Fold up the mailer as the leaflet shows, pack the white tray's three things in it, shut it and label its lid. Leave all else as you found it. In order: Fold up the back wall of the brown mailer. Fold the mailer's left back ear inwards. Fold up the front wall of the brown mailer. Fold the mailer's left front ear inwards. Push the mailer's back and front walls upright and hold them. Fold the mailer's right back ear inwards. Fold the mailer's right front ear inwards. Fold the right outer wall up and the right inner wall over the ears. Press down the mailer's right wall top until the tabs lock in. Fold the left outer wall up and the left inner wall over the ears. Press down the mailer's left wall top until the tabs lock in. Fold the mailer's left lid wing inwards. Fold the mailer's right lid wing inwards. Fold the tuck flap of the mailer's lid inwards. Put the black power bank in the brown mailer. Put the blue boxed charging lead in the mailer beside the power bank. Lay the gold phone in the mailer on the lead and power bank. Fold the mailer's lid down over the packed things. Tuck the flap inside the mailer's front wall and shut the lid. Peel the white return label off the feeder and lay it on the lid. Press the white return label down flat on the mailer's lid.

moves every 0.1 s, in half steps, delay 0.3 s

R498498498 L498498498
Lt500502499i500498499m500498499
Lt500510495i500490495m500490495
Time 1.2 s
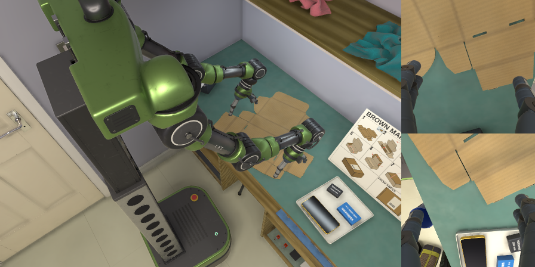C554 R566813422500600500587500550126t500425646i512574647m488574647e510726391 L521813511500600500413500450126t500575645i512426647m488426647e465720487

Lt500520488i500480489m500480489
Lt500523484i500476485m500476485
Lt500518486i500481486m500481486
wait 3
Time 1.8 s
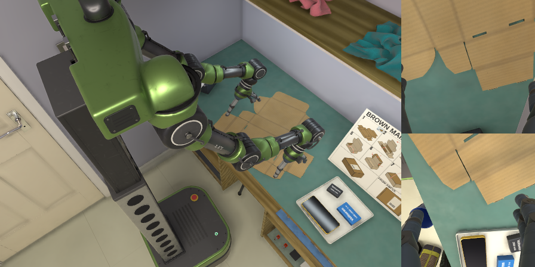C554 R566813422500600500587500550126t500425646i512574647m488574647e510726391 L521813511500600500413500450126t500599630i512402633m488402633e465720487

Li500499499m500499499
B496497505
B486488515
B476479527
B472475531
B476479526
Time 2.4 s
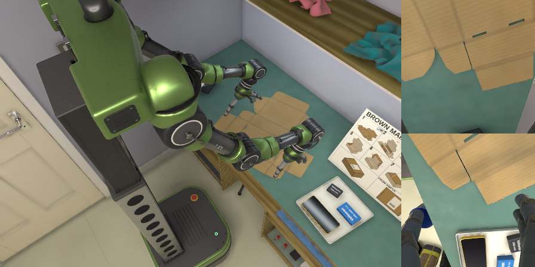C554 R565813422500600500586500551126t500425646i512574647m488574647e509726390 L520814511500600500414500449126t500602628i512399629m488399629e462720485

B486489513
hold
hold
hold
hold
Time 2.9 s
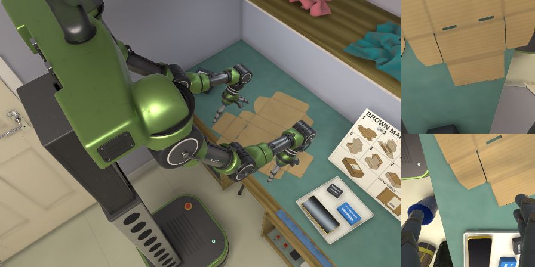C554 R557812417500600501582499558126t500425646i512574647m488574647e506725384 L505812501501600501418501442126t500602628i512399629m488399629e453720475

hold
hold
hold
hold
hold
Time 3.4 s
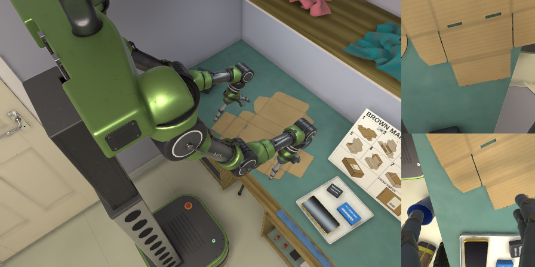C554 R559813420500600500582500557126t500425646i512574647m488574647e506726384 L506813505500600500418500442126t500602628i512399629m488399629e452721475

hold
hold
hold
R493498514504482489500 L505484505488506482500
R491502533507464478500 L518474515476512464500
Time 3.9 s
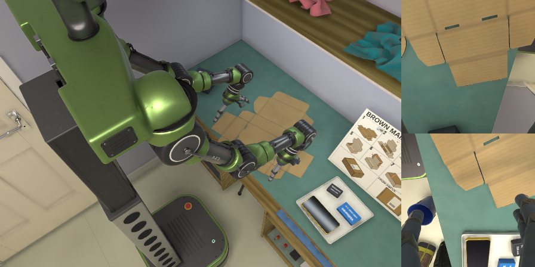C554 R559813420500600500582500557126t500425646i512574647m488574647e506726384 L506813504500600500418500442126t500602628i512399629m488399629e452720476

R486500548508450470500 L522464526469518452500
R485496553507448468500 L521458528468520448500
R481490553507446468500 L517450531471522445500
R481486551507446468500 L515444531475522442500
R478480550507446468500 L509436531481524441500
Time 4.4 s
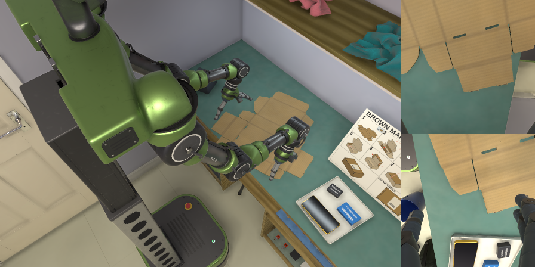C554 R558813425512599505567488573126t500425646i512574647m488574647e498729383 L510809507519597486415509448126t500602628i512399629m488399629e446723478

R476476548505444468500 L505430532485524440500
R472470547505444468500 L497426533489526441500
R467464546503444469500 L489424535493526440500
R465460545504446470500 L484420536497526439500
R463456543501446469500 L475420534501526440500
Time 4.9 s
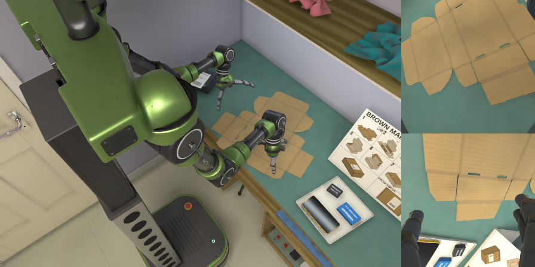C554 R554810437531593518527473592126t500425646i512574647m488574647e485734379 L513796514553576464417539459126t500602628i512399629m488399629e437725482

R460452542501446469500 L468418532505526439500
R457446538499444469500 L462418531509526441500
R455442535499446467500 L453418529514526442500
R452438531497446468500 L449418528516526443500
R447434530496446466500 L442422523520526444500
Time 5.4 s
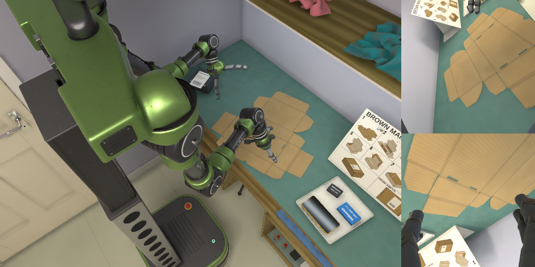C554 R546800448540585534481471594126t500425646i512574647m488574647e475737371 L509777521573547451436573474126t500602628i512399629m488399629e429728484

R447432528496446466500 L437424520524526443500
R444428525496448466500 L432428517527526445500
R445430519496452466500 L434432515527524449500
R459450511499466476500 L453454509519516465500
R480474504
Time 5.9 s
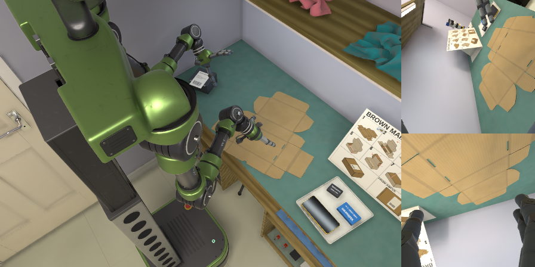C554 R535786456543576550439484577126t500425646i512574647m488574647e468738360 L497760527577522440470595497126t500602628i512399629m488399629e421730483

hold
hold
R500500498500500500500
L499498496502500500500
hold
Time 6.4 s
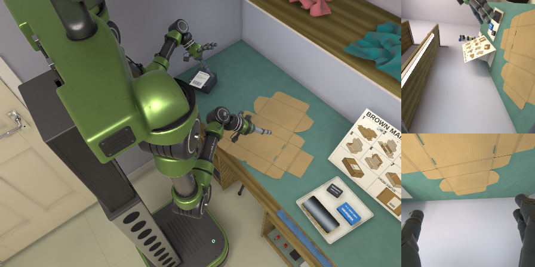C554 R529778458543571557424494565126t500425646i512574647m488574647e467738355 L490752529575514435490599509126t500602628i512399629m488399629e418730483

R499500496 L497500497
R499510496e500512502 L500510498500500500500e501510504
R502524498e500526502 L500524498e501524504
R500540498e500542502 L502538498e500540502
R500552498e500548502 L500550498e500548502
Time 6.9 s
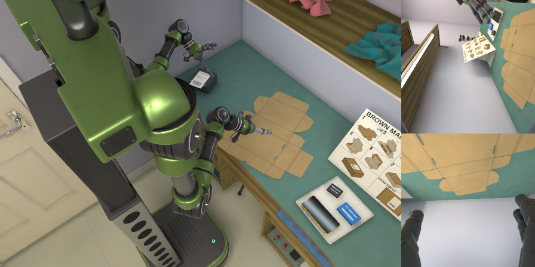C554 R529778458543571557424494565126t500425646i512574647m488574647e467738355 L490753529575514435490599510126t500602628i512399629m488399629e418731483

R500562498e500552502 L500560498e500550502
R500558498e500552502 L499558496e500550502
R499552496e500552502 L499552496e500550500
R499548496e500552502 L499548496e500550500
R499550496e500552502 L500548498e500550502
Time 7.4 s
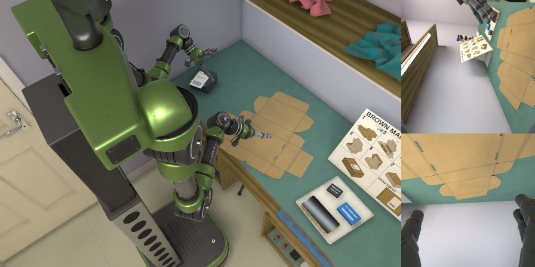C554 R529789458542571556424494565126t500425646i512574647m488574647e467748355 L490763529575514435490599509126t500602628i512399629m488399629e418741483

R500550498e500552502 L500550498e500550502
R500550498e500552502 L500548498e500550502
R500550498e500552502 L500550498e500550502
R500548498e500552502 L499548496e500550502
R500548498e500552502 L499548496e500550502
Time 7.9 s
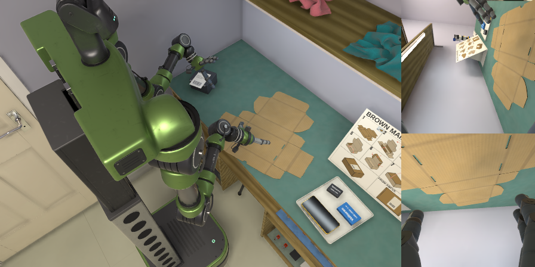C554 R529800458543571557424494565126t500425646i512574647m488574647e467759355 L490775529575514435490599509126t500602628i512399629m488399629e418752483

R500550498e500552502 L499548496e500550502
R500550498e500552502 L500550498e500550502
R500544498e500552502 L500544498e500550502
R500532498e500548502 L500532498e500546502
hold
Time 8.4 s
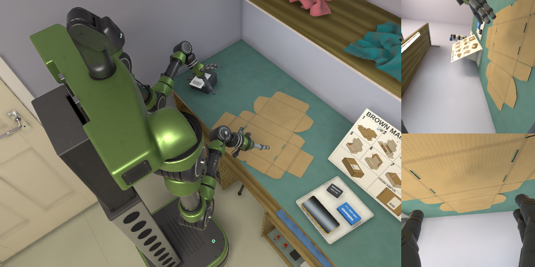C554 R529811458543571557424494565126t500425646i512574647m488574647e467771355 L490786529575514435490599509126t500602628i512399629m488399629e418763483

hold
hold
hold
R499528496
R500554498
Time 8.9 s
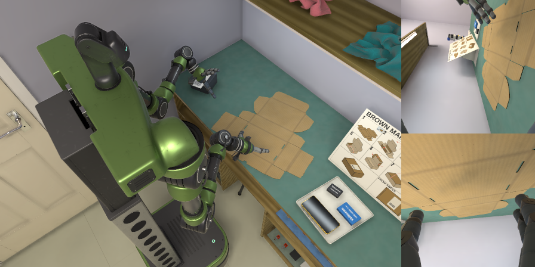C554 R529817458543571556424494565126t500425646i512574647m488574647e467777355 L490791529575514435490599509126t500602628i512399629m488399629e418769483

R499570496
R500566498
R499554496
R500542498
R500532498
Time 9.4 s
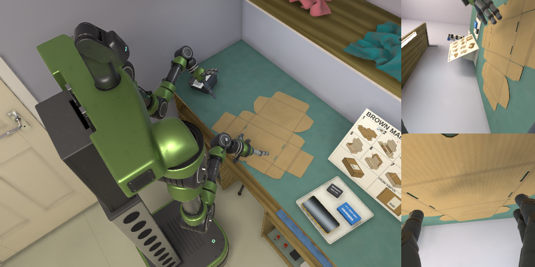C554 R529825458543571556424494565126t500425646i512574647m488574647e467777356 L490791529575514435490599509126t500602628i512399629m488399629e418769483

R500526498
hold
hold
R499508496
hold
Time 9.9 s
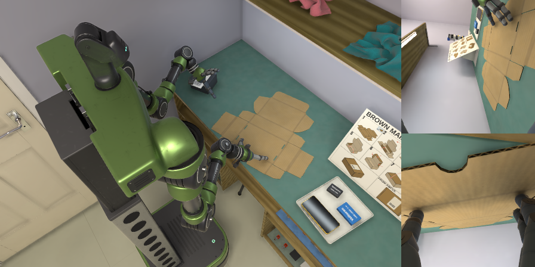C554 R529833458543570557424494565126t500425645i512574647m488574647e467777357 L490791529575514435490599509126t500602628i512399629m488399629e418769483

hold
R486508491500504502500 L526512498500498500500
R472508484500510502500 L551522497498496498500
R452508476498516502500 L569530497498494498500
R436508469498522502500t500502501 L573532496497492497500
R433506468498522502500 L573534496499490496500
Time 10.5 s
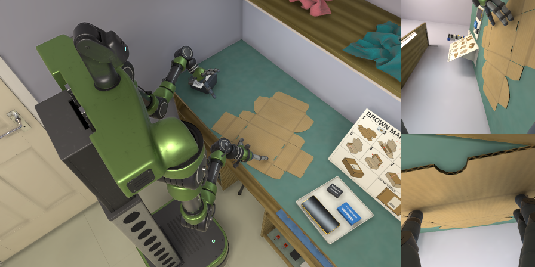C554 R528833458544570556425494565126t500424645i512574647m488574647e467777356 L492792529575514436490599509126t500602628i512399629m488399629e419769484

R438506469498522502500t500503501 L573534496500490498500
R444506471500520502500 L571534496500492498500
R449506474500518502500 L571532496498492498500
R454508478500516502500t500503502 L567534495498492498500
R458508479500516502500i500498501 L560538495500490498500
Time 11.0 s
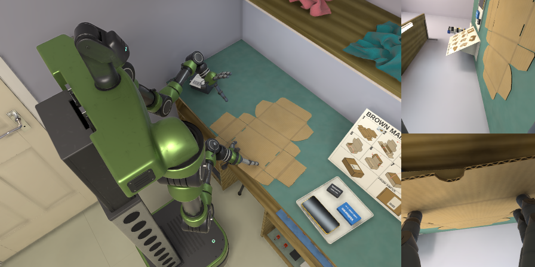C554 R516834453552570549435495576126t500424645i512575646m488574647e467777354 L508800529579511440492599507126t500602628i512399629m488399629e425766486

R461508480501514504500t500503502 L553544490500490500500
R465508481501512504500t500504501 L547548490500490500500
R474508485501508504500i500497501 L540550487500490500500
L534550488500490500500
L522540489
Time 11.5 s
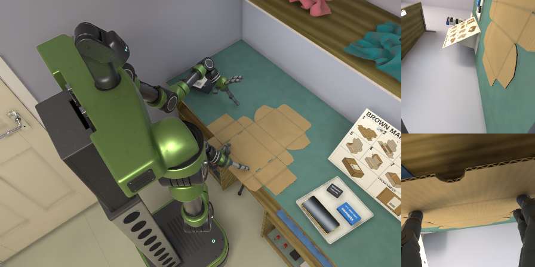C554 R508834449557570543444495583126t500424646i512575646m488574647e468777355 L522808528583509444493600505126t500602628i512399629m488399629e432763489

Ri500497501 L514532489500496500500t500511491
Lt500517487
Lt500521483
Rt500501501 Lt500524480
Lt500526476
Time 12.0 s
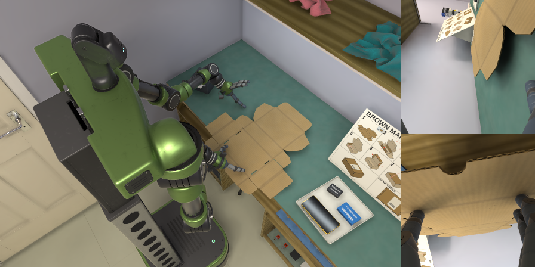C554 R505834447558570542446494584126t500426646i512574647m488574647e468777355 L527814528586511449491599506126t500588638i512399629m488399629e434762489

Lt500528473
Lt500529471
Rt500500499i500499501 Lt500529468
Lt500530466
Rt500499500 Lt500529467
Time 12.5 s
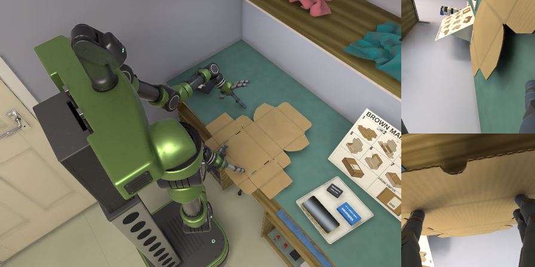C554 R505834447558570542446494584126t500427646i512573647m488574647e468777355 L528813527586511450490599506126t500591637i512399629m488399629e434762489

Rt500499500 L499526494t500516484i500505503m500505503
Rt500498500i500499500 L493508497t500500498i500513508m500513508
L491488498t500498500i500513509m500513509
L495480497t500493504i500512508m500512508
L497484497t500487508i500512507m500512507
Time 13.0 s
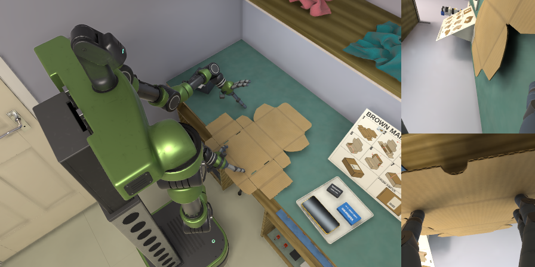C554 R505834447558570542446494584126t500426646i512573647m488574647e468777355 L528813527586511450490599506126t500592636i512402631m488402631e434763489

R499500496500500500500i500501500 L499496496t500487508i500514508m500514508
Rt500501500 L501504496500502498500t500495503i500505503m500505503
L506506499t500494503i500506503m500506503
L506508499t500499501i500501501m500501501
L506508499t500498502i500503502m500503502
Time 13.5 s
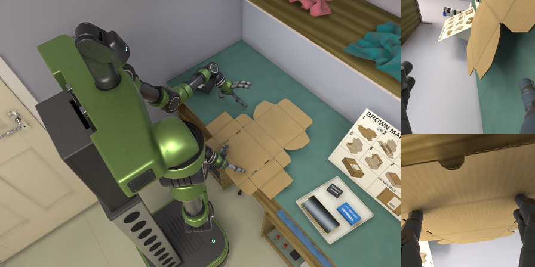C554 R505834447558570541447494584126t500424646i512574647m488574647e468777355 L528811527586509449492600505126t500579643i512422644m488422644e433763488

L505508497t500494503i500501501m500501501
Rt500501500 L505506497t500481506i500511503m500511503
Ri500500499 L505508497t500499500i500502501m500502501
L505508497t500506498i500499500m500499500
L507508496500502500500
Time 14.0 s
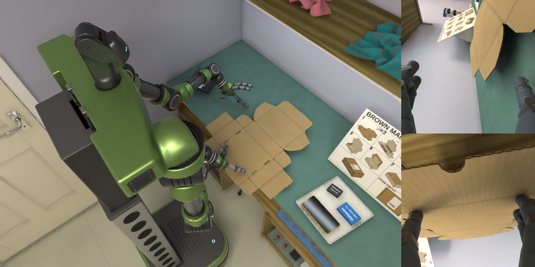C554 R505834447558571541447494584126t500424645i512574647m488574647e468777355 L529813527585509448493600504126t500573646i512425646m488425646e435762490

L507508496
L509506496
L508506490500502500500
Ri500499501 L509504486500504500500
L507502486
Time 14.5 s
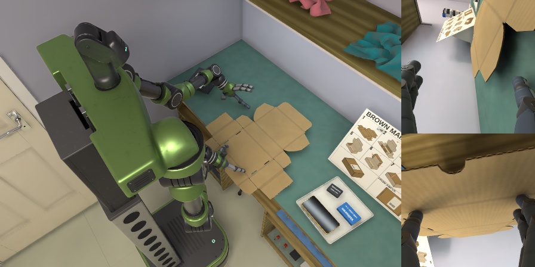C554 R505834447558571541447495585126t500424645i512574646m488574647e468777355 L530815527585508448493600504126t500575646i512426646m488426646e437760491

Rt500502501
hold
hold
hold
hold
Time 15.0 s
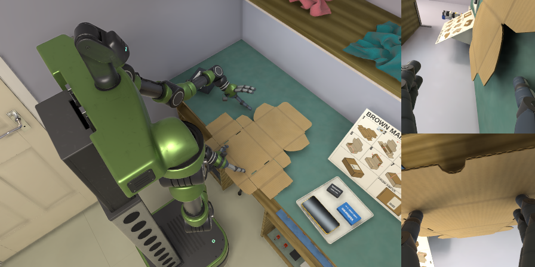C554 R505834447558571541447494584126t500425645i512574646m488574647e468777355 L532816525584508446493600504126t500576646i512426646m488426646e438759492

hold
L499498496
Rt500502501i500499501
hold
hold
L513498477500504500500
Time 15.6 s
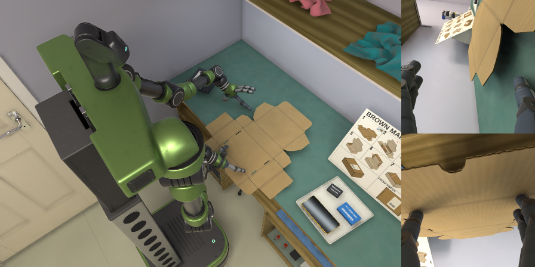C554 R505834447558571541447495584126t500425645i512574646m488574647e468777355 L532816525584508446493600504126t500576646i512426646m488426646e438759491

Rt500501501 L529498455500508500500
L542498439500512500500
L545498435502514500500
L545498435502514500500
R502502500i500498500 L541498437500512500500
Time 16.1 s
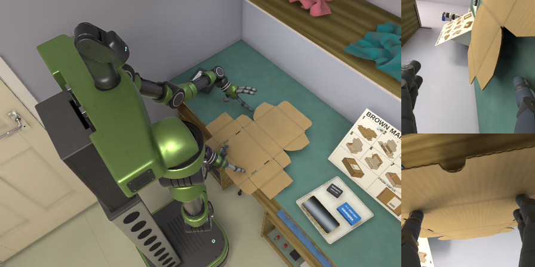C554 R505834447558571541447494584126t500425646i512574647m488574647e468777355 L535816520582508444493600504126t500576646i512426646m488426646e440759490

R504496499 L527498457500508500500
R508490500502502500500
R513486503503502497500 L502500491
R518484506508502492500i500501500
R525486511516502480500t500500499 Lt500499500
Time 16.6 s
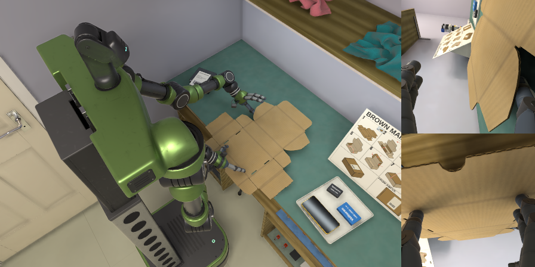C554 R505834447558571541447495585126t500425646i512573647m488574647e468777355 L543816508577509437493600505126t500576646i512426646m488426646e445758487

R531492511522500469500t500499499
R532498513523500466500
R525504511520500471500
R516512507514500480500
R507520503
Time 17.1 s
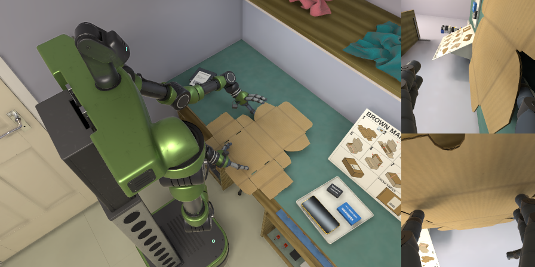C554 R511831450567559546447493585126t500425646i512574647m488574647e468777355 L544816508577509437493600506126t500575646i512426646m488426646e445758487

R502524500
R500526498
R501526496
R501522496
Rt500502501
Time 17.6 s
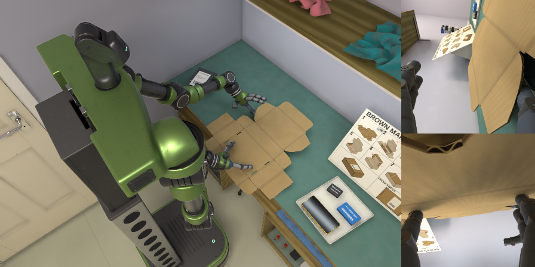C554 R514833451573546550446493584126t500424645i512574647m488574647e468777357 L543816508577508437494600506126t500575645i512426646m488426646e445758487

hold
hold
R508516500 L503468503498510498500t500498501
R518510506499498504500t500503502 L501440506494518493500
R525510511499496504500 L490418508487520489500
R527512512499494504500 L472416504482514485500t500497501
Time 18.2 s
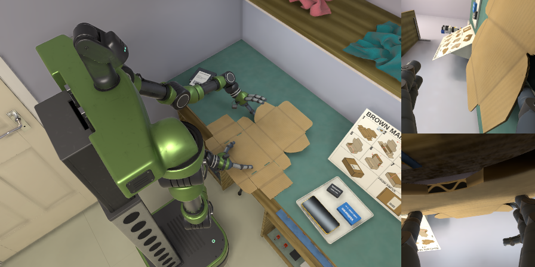C554 R514834451573545551446493584126t500424645i512574647m488574647e468777358 L543816507577508436494600505126t500576645i512426646m488426646e446757488

R521518510t500505502i500499500 L452420496474510485500
R513524505t500506502 L438430487467508489500t500496502
Rt500507503i500497501 L429444475461510500500
R504520499t500508503 L429456465462512513500t500495502
Rt500509503i500496502 L436476451475510524500t500495502
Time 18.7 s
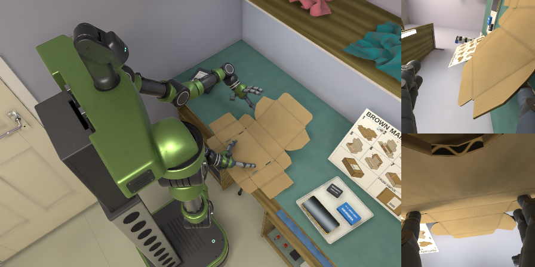C554 R517834454572546551445494583126t500422644i512576645m488574647e468777359 L538800508570493429503600493126t500577644i512426646m488426646e442759489

L448496440492508530500t500495502
Rt500510504i500495503 L466518430516504533500
Ri500494503 L485532425535500537500
Rt500511505 L502542428547498537500t500501500
Rt500512505i500493503 L512546434553496535500t500503499
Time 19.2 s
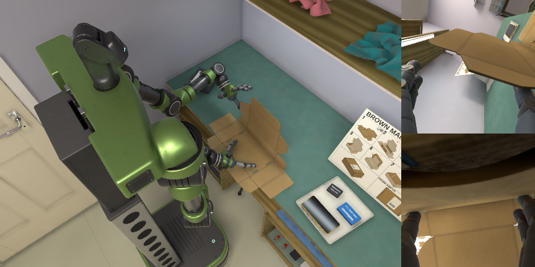C554 R518834454572546551445494583126t500422644i512577645m488574647e468777359 L524793499567490426489597477126t500572647i512426646m488426646e432767479

L518548443555494533500t500504498
Rt500513505i500492503 L522546450554494529500t500505498
Ri500491503 L519542459547496526500t500506497
L517540465540496524500t500507497
Rt500514505i500490503 L514536472533498519500
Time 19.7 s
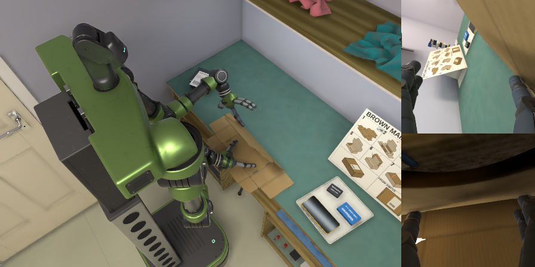C554 R518834453573546551445494583126t500422644i512577646m488574647e468777359 L525803485566535433463592511126t500570647i512426646m488426646e427772466

Ri500489504 L512532479528498514500t500506498
Rt500515506 L507522486517500511500t500506498
Rt500515506i500488504 L501514494505500505500t500507497
R497514497t500516506i500487505 L494500512486506493500t500508496
R492510492 L490490527469510482500t500509496
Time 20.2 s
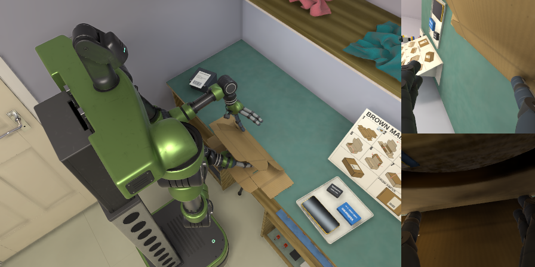C554 R518834453573546551445494583126t500423644i512577645m488574647e468777359 L528811478560561448450579535126t500572647i512426646m488426646e428773461

R487510489t500516505i500486505 L486482538460512476500t500510496
R482510485 L483480543457510475500
R480512484t500511503 L479484544457508475500t500507497
R478512482t500507502 L478490546457506475500
R477512481t500504502i500493502 L478496548455504475500t500502498
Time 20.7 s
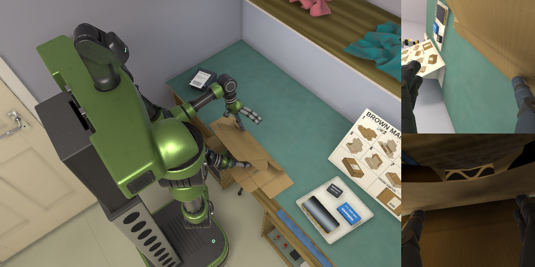C554 R517833453572546552445494583126t500429647i512573647m488574647e468777358 L527809482561549437458587527126t500577645i512426646m488426646e429772465

R479514480t500501501i500494502 L482502549458502477500t500501499
R486518485t500499500i500496501 L485506553460500478500t500500499
R491522488t500497499 L488508554464498477500
R495524489t500496498i500498501 L483510553472496477500t500499500
Rt500494498i500499500 L476512550482496475500
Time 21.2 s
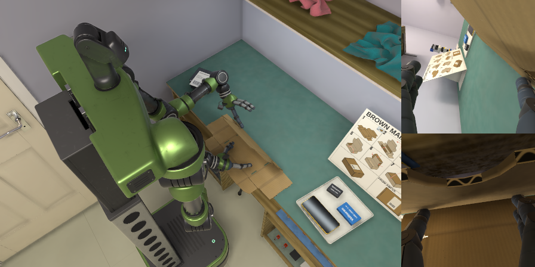C554 R513833451572545553444494582121t500434649i512570648m488574647e468777355 L523807492564514424476597498126t500579644i512426646m488426646e431769476

Rt500493497i500501500 L468514550490494476500t500499501
Rt500492497i500502499 L463516547498492474500t500499501
Rt500491496i500503499 L463516535508488472500t500499501
Rt500490496i500505499 L465514518519486467500t500499501
Rt500489495i500506498 L469514497531486462500t500499501
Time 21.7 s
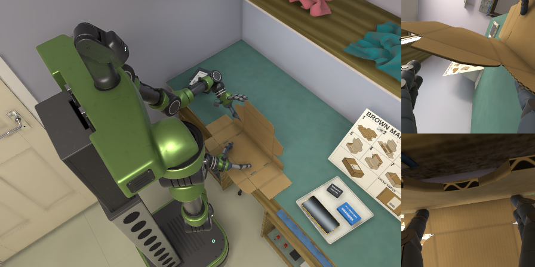C554 R512833451572544553443493582122t500432648i512568649m488574647e468777355 L518809504566489426495598481126t500577644i512426646m488426646e433764487

Rt500488495i500507497 L473510481537484463500t500499501
Rt500488495i500508497 L482506482529488473500
Rt500488495i500509497 L491502488t500499500
Rt500489495i500510496 L499500496505498495500
Rt500490495i500509496 L502500498t500499500
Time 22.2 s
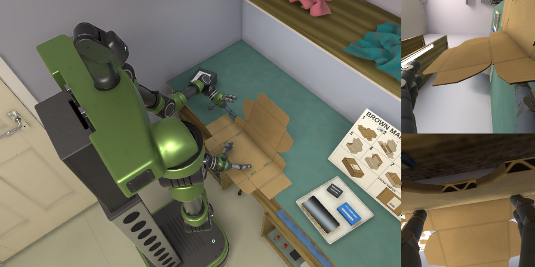C554 R512833451572544553443493582125t500428647i512568648m488574647e468777355 L511812506569484430522598500126t500576646i512426646m488426646e424770478

Ri500509496
Ri500508497
hold
L502500489514500497500t500492500i500509500m500509500
Rt500494497 L503504475537498490500t500488500i500512500m500512500
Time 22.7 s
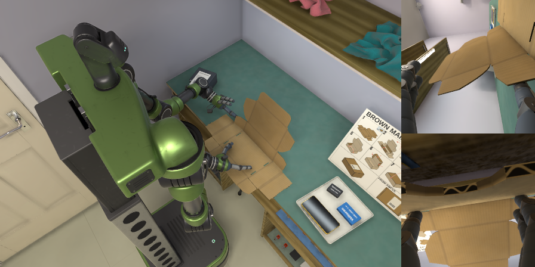C554 R512834451572545553444493582126t500423645i512573647m488574647e468777355 L510812505570484430526597504126t500575646i512426646m488426646e423770477

Ri500504498 L501506461556498485500t500489500i500511500m500511500
Rt500495498 L493506450565498488500t500490500i500511500m500511500
Ri500503499 L488502447561498499500t500504500i500511500m500511500
L484498446547496510500i500511500m500511500
R500520490t500496498i500502499 L489492441530492522500i500511500m500511500
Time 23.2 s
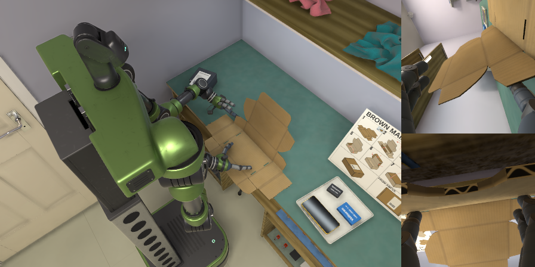C554 R512834450572545553444494582126t500423644i512576646m488574647e468777355 L511814501570496429531592526108t500563646i512439647m488439647e418774467

L496486437513486532500i500511500m500511500
Ri500501499 L508486435502484536500i500511500m500511500
Rt500497499 L522490436496486538500t500491502i500503500m500503500
Ri500501500 L537498438494488536500
Ri500500501 L550506442495490532500t500491501i500501500m500501500
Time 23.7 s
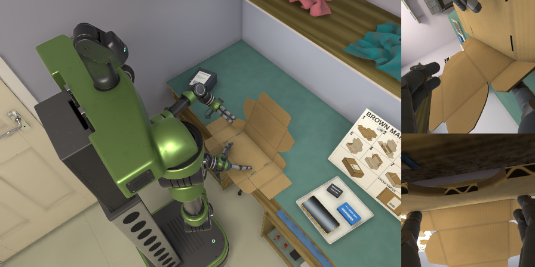C554 R512834450572545553444494582126t500423645i512576646m488574647e468777355 L508813489572525435517584552097t500569646i512456647m488456647e407777451

Rt500498499i500499501 L557512452495492524500t500493500
L558518465497496513500t500494500i500503500m500503500
R500520490i500498501 L555522480t500493500i500505499m500505499
Rt500499499 L549524491t500493500i500506499m500506499
Ri500497501 L539522500t500492500i500507499m500507499
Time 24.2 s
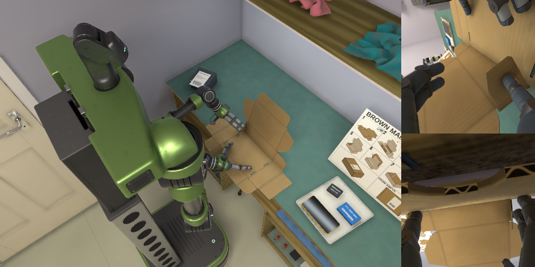C554 R512834450572545553444494582126t500423645i512576646m488574647e468777355 L517814477569540440492587549083t500559647i512459647m488459647e410776453

L523516501t500491499i500508499m500508499
Ri500496501 L492504508t500491499
L453492519502500498500t500490499i500505500m500505500
Rt500500499i500495501 L426488537502504489500t500489499
Rt500501500 L419492557503508477500t500496499i500492501m500492501
